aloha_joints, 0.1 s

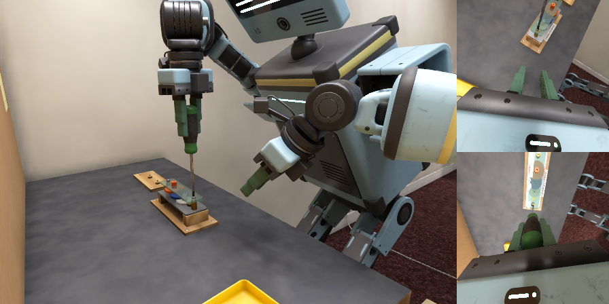R joints 155 -5 -109 72 -51 84 129, 486 78 221, 0 -2 -100, -87 -49 1, 29. L joints 98 80 -64 139 -87 54 -3, 409 210 126, 32 -58 -75, -87 -49 1, 30. Torso joints 360. Base. Camera 658 641 322, -41 -88 -25, -91 42 -2
[1.716, 1.394, -1.119, 2.427, -1.520, 0.942, -0.050, 0.27, 2.700, -0.086, -1.907, 1.251, -0.886, 1.461, 2.251, 0.26, 0.360, 0.000, 0.000, 0.000]

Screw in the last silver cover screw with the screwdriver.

[1.716, 1.393, -1.119, 2.425, -1.519, 0.942, -0.052, 0.27, 2.698, -0.086, -1.911, 1.257, -0.891, 1.453, 2.255, 0.01, 0.360, 0.000, 0.000, 0.000]
